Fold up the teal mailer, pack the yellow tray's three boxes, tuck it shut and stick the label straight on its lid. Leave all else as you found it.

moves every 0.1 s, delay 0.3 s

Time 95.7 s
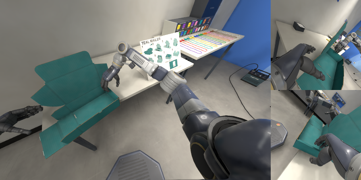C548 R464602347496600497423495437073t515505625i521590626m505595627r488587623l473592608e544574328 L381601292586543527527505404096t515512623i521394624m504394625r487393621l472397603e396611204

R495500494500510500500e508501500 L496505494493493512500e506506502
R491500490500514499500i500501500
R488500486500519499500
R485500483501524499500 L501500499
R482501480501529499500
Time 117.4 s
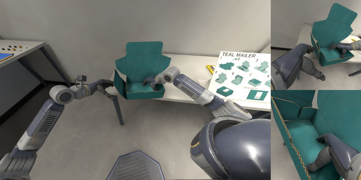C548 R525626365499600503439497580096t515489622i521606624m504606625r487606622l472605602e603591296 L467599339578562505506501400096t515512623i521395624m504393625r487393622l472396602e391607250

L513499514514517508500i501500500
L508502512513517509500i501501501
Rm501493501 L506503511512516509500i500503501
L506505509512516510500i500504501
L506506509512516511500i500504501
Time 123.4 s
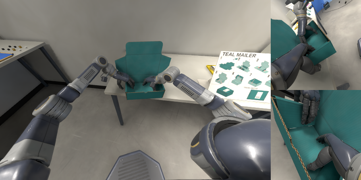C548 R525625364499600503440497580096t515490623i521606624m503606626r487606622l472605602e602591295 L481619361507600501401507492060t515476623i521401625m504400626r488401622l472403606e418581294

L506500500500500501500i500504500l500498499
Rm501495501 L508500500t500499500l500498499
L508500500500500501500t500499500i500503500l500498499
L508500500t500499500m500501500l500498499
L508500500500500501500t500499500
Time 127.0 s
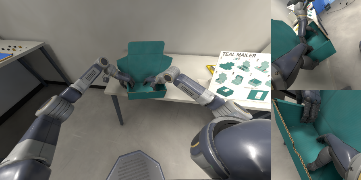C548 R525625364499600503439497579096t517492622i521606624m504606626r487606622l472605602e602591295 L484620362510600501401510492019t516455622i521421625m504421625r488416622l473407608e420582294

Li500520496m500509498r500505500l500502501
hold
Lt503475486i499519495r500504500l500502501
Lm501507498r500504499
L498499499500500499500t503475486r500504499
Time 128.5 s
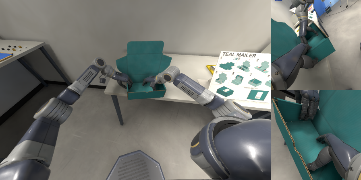C548 R525625364499600502439498579096t516493622i521606624m506609625r487606622l472605602e602590295 L481620361515599501401515493004t516448620i521430624m505429623r488429621l473411609e418584293

Rm497497501 L498499500r500505499
L498502500i499517495m500506498l500502500
R501504499m497496501 L498505499t502478488m500507498
L498505499
Rm498495500 L498507499
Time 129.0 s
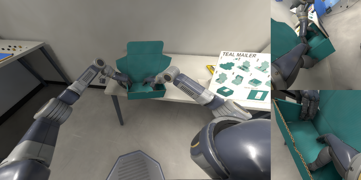C548 R525625364499600502439498579096t516492622i521606624m505609625r487606622l472605602e602590295 L481620361515599501401515493004t516448621i520430625m504429624r487429622l473413609e418584293

L498510500
Rm499495501 L498512500
L498514499
Rm500495501 L499515499
Rm501495501 Lt504474483m500506498l500502500
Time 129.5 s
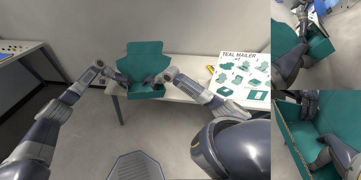C548 R525626364499600502439498579096t515493622i521606624m503607625r487606622l472605602e602590296 L481621362517599502402517493003t515448621i520430625m504429624r487429622l473414609e418585293

hold
hold
Lt504474484l500502500
hold
Rm501494501 Lr501505499l500503500
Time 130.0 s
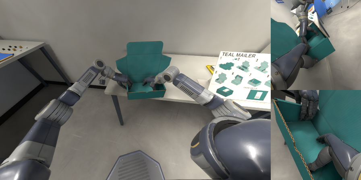C548 R525626365499600502439498579096t515492622i521606624m503607625r487606622l472605602e602591297 L481621362517599502402517493003t516447621i520429625m504429624r487429622l473415609e418586293

Rt501500500m502494502
Ll500503500
hold
Ll500503500
hold
Rt499500500 Ll500503500
Rm501494501
Lt503479488i500514497m500505499r500504499l500503500
L499512499t501492496i500506499m500502500r500502500l500500501
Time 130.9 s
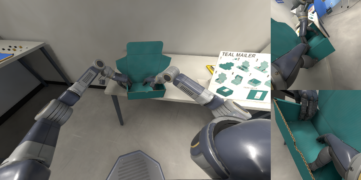C548 R525625365499600502439498579096t516492622i521606624m504606625r487606622l472605602e602591296 L481621362517599502402517493003t516447621i520429625m504428624r487428622l473422609e418586293

Rm501494501 L499510499t500501500i500499500m500499500r500499500l500498500
L499508500t500502500i500498500m500498500r500498500l500497500
Rm500495501 L499506499t500503500i500497500m500497500r500497500l500496500
Rm500496501 L499503499t500503500i500496500m500496500r500496500
L499500499t499518502i500494500m500495500l500498500
Rm500497501 L502486498499497503500t499524503i501494501m500498501r500499500l500498500e497489503
Rt498500500 L506469497499494506500i501498500m500501501r500503500e495479505
L508458496499493507500t500511501i501502500m500504501r500505500l499500500e498474507
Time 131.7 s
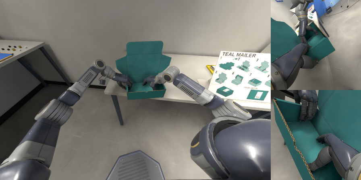C548 R525625364499600502439498579096t516492622i521606624m505605625r487606622l472605602e602591296 L481622362516599502402516493013t515452621i520424625m504424624r487424622l473415609e418585293

Rm499498501 L508457496499494506500i500505500m500505500r500505500l500504500e501473507
L500469496499496504500t500502500i500506500m500506500l500506500
Rm500499501 L490484497i500507500l500507500
L490495499l500507500
L496499499i500503500l500506500
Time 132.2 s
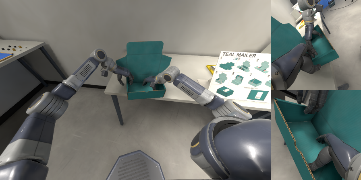C548 R525625364499600502439498579096t516492622i521606624m504605625r487606622l472605602e602591295 L484604360506600501402506483035t515475624i521424625m504427625r488429622l473417609e416573295

Rm500500501 Ll500505500
hold
hold
Rm500501501
hold
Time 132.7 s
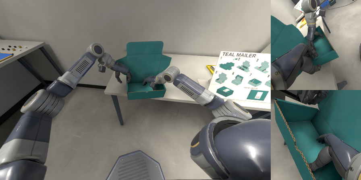C548 R525625364499600502439497579096t515492622i521606624m504605626r487606622l472605602e602591295 L481602360505600501402505482031t515476624i521430625m504430625r488429622l473427609e415573295

L500502500
hold
Rt500500501m499502500
Rt500500501
hold
Rt501500499
Rm500503500
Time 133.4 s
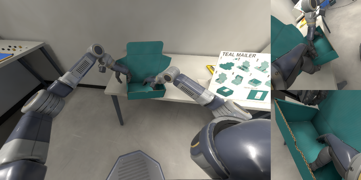C548 R525625364499600502439497579096t515492623i521606624m504605626r487606622l472605602e602591295 L481602360505600501402505482031t515476624i521430625m504430625r488429622l473427609e415573295

hold
hold
Rm499503500
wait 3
Rm499504499
hold
Rt501500500 L499503500
Rm500502500 L500506499
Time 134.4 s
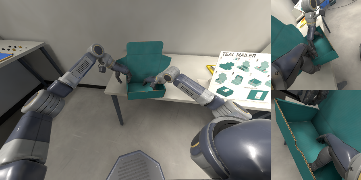C548 R525625364499600502439497579096t515492622i521606624m504606625r487606622l472605602e602591295 L481602360505600501402505482031t515476624i521430625m504430625r488429622l473427609e415573295

L500508499
Rt502499501m500501501 L500508499
L499508499
L499509499
Rm500500501 L499509499
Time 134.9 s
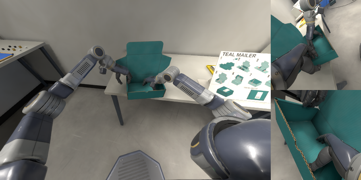C548 R525626364499600502439498579096t515493622i521606624m504608625r487606622l472605602e602590296 L481605360505600501402505482031t515476624i521430625m504431625r488429622l473427609e415575294

Lm500499502
Rm500499500 Li500501500m500501501
hold
Lm500502500
Rt500500499m500498501 Lm500503499r500502500
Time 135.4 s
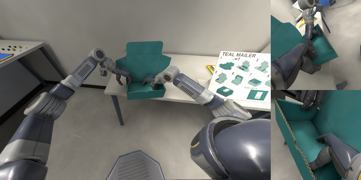C548 R525625364499600502439498579096t516492623i521606624m504608625r487606622l472605602e602590296 L481607360505600501402505482032t515476624i521429625m504428626r487428622l473427609e415576294

hold
hold
Li500502500m500503499r500503499
Rm499497501
Lm500503499
Rm499496501 Lm500504499
hold
Li499501500r500503500
Rm500495501 Lm501504499
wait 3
Rm500495501 Li501501499m500504499
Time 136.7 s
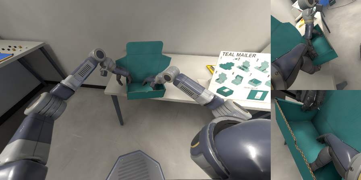C548 R525626364499600502439498579096t516492622i521606624m504608625r487606622l472605602e602591295 L482607360505600501402505482031t515476624i520430626m504429626r487429622l473427609e415576294

Lr501503500
Rm500494501
Rm500494502 Lr501504500
Li500501500
Rm500493502
Lr500503499
hold
Rm499493501 L497495499m499504498
L496488499r499503499
Rt499501500m499493501 L496488500
L496494499i500499500r500499500
Rt499501500 L497500499m500498501r500498501
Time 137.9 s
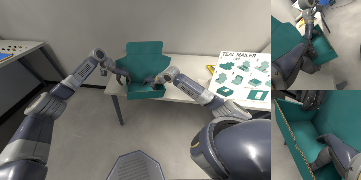C548 R525625364499600502439498579096t517491622i521606624m505607625r487606622l472605602e602591295 L481607360505600501402505482031t515476624i521430625m504430625r488430622l473427609e415576294

L499504499m501497501
Rt498501501 L500508499m501497501r500498500
Rm499494502 L500510499r500499500
L499510499m500497502e498502498
Rm500495502
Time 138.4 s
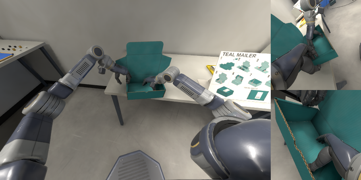C548 R525625364499600502439498579096t517491622i521606624m504606625r487606622l472605602e602591295 L480605360505600501402505482030t515476624i521430625m504432624r487430622l473427609e415576294

L498509499m500496504
Lm500495504
Rm500495501 Lm500494505
hold
Lm499492506
Rm499495500
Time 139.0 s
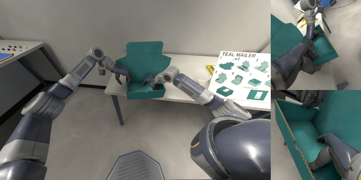C548 R525625364499600502439497579096t516492623i521606624m504606626r487606622l472605602e602591296 L480605361507600502402507482029t515476624i521430625m504433623r487429622l473427609e414575294

Lm499491506
Lm500490506
Lm500489506
Rm500496501
Lm499489505
L499511499m499489505
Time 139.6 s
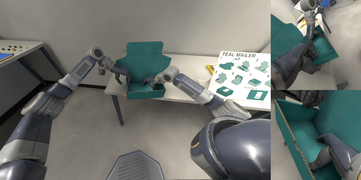C548 R525625364499600502439498579096t516492623i521606624m504605625r487606622l472605602e602591296 L480605361507600502402507482030t515476624i521430625m504432625r487429622l473427609e414575294

Lm499488505
Rm500497501
hold
Lm499487505
hold
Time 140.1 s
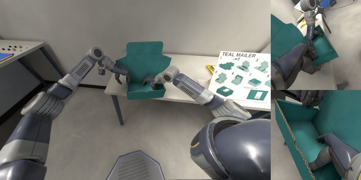C548 R525625364499600502439498579096t516492623i521606624m504606625r487606622l472605602e602591296 L480605361507600502402507482030t515476624i521430625m504432625r487429622l473427609e414575294

hold
Rm501497501 Lm499486505
hold
hold
Rm500498501 Lm499486505
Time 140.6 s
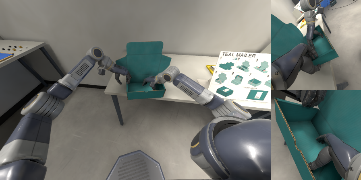C548 R525625364499600502439498579096t516492623i521606624m504606625r487606622l472605602e602591296 L480605361507600502402507482030t515476624i521430625m504431625r487429622l473427609e414575294

Lm499485505
hold
hold
hold
Rm500498501
Lm499485505
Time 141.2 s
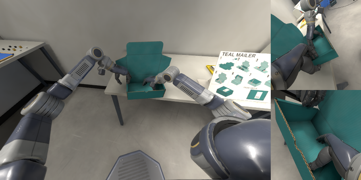C548 R525625364499600502439498579096t516492623i521606624m504606625r487606622l472605602e602591296 L480605361507600502402507482030t515476624i521430625m504431625r487429622l473427609e414575294

hold
Lm499484505
Rm500499501
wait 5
Lm500484505
hold
Lm499483505
hold
Rm500499500
Rm500499500
Rm500500499
Rm500500501
Rm500500501
hold
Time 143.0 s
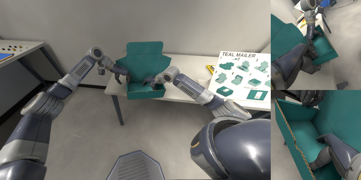C548 R525625364499600502439498579096t516492623i521606624m504606625r487606622l472605602e602591296 L480605361507600502402507482031t515476624i521430625m504430625r487429622l473427609e414575294

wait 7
Rm500501500
Lt500503500i500498500m499481505r500498500l500498500
L501505500t500511500i500490500m499470502r500490500l500490500
L501496500t500519500i500482500m499463501r500483500l500485501
R499504504t500500499 L502489500t501525500i500477500m499455496r500477500l500481498
R498504509m500501500 L500480499t501525499i500474499m500483496r500479500l500482494
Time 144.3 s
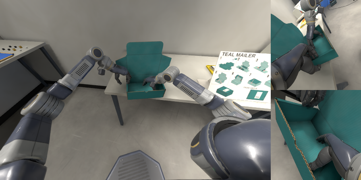C548 R525625364499600502439498579096t515492623i521606624m504606625r487606622l472605602e602591296 L480605361507600502402507482031t515476624i521429625m504430625r487429622l473427609e414575294

R495503516t500501500m499502500 L486478500502497496500t501518499m501498499r500481500l500485493
R493503522 L466478503504494491500t500510498m501507501
R492503521499499499500m498503500 L453483505503490487500t500504499m501506501e468510479
R493503516 L451487505502487485500e469513477
R497505508m499504500 L461492505499486487500
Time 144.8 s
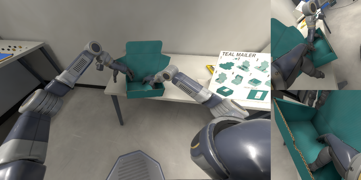C548 R523625369499600502439498579096t516491622i521606624m505604625r487606622l472605602e598590300 L476596361509600503403510479096t515510624i521395624m504389625r487396622l473400605e409573292

R500508501 L476497505496486490500
R501509498m499503501 L486501507493486490500
L488502510492484490500
L490502513491483490500
L491502515491482489500
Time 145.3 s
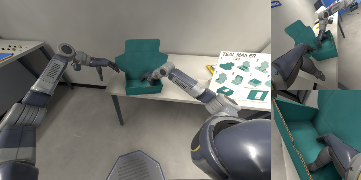C548 R522626375499600502438498579096t516491622i521606624m504607625r487606622l472605602e597589304 L457591364530595507416530456096t515513623i521394624m504393625r487394622l473397603e399580283

R501510499m500502501 L493504516490481487500
L495504518489479487500e498506496
L497505520489478486500
L498506522488477486500
L500508523487476485500
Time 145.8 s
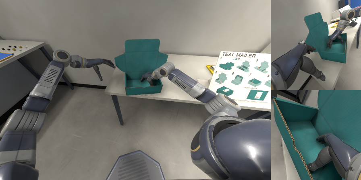C548 R522625375499600502438498579096t516491622i521606624m504607625r487606622l472605602e597589304 L453592372549587504444536425096t515513623i521394624m504393625r487394622l473397603e398584281

Rm500501500 L502508524487476484500
L503506518491483488500
hold
L500500501499498500500
L500500499
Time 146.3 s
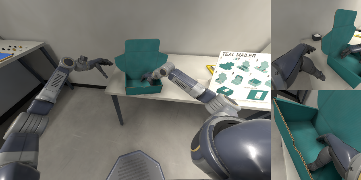C548 R522625375499600503438497579096t516491622i521606624m504607625r487606622l472605602e597589304 L453595383567573510486526404096t515513623i521394624m504393625r487394622l473397603e399588280

L500500500500500500500
hold
hold
hold
Rm499501501 L515502500e502498503
